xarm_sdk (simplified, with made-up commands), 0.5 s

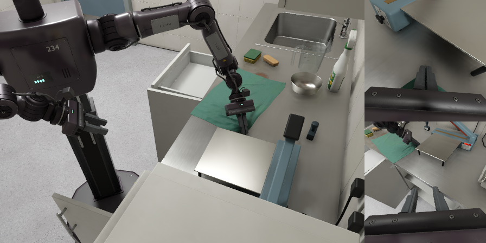R 314 114 1148, 6 78 -62, 100 -8 0, 32. L 313 640 926, 74 -8 -67, -12 -99 0, 2. Camera 1027 155 1788, -69 22 -69, 34 94 -4
right.set_servo_cartesian([313.8, 114.2, 1148.2, -179.8, -51.9, 85.2])
right.set_gripper_position(246)
left.set_servo_cartesian([312.6, 640.3, 926.4, -179.7, -47.7, -7.0])
left.set_gripper_position(15)

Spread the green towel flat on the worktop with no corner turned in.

right.set_servo_cartesian([314.3, 115.2, 1148.0, -179.8, -51.9, 85.2])
left.set_servo_cartesian([338.9, 648.6, 929.1, -180.4, -47.4, -4.0])
left.set_gripper_position(10)
